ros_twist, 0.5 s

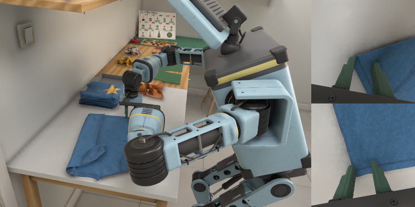R 512 -133 23, 0 -1 -100, 99 16 0, 29. L 376 148 23, 0 0 -100, 99 17 0, 31. Base. Camera 279 889 691, 9 -87 -49, -98 -15 9

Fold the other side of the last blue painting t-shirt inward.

right_twist: {linear: {x: 0.000, y: 0.000, z: -0.021}, angular: {x: 0.00, y: 0.00, z: 0.00}}
right_gripper: {position: 0.029}
left_twist: {linear: {x: 0.000, y: 0.001, z: -0.018}, angular: {x: 0.00, y: 0.00, z: 0.00}}
left_gripper: {position: 0.031}
cmd_vel: {linear: {x: 0.000, y: 0.000}, angular: {z: 0.000}}
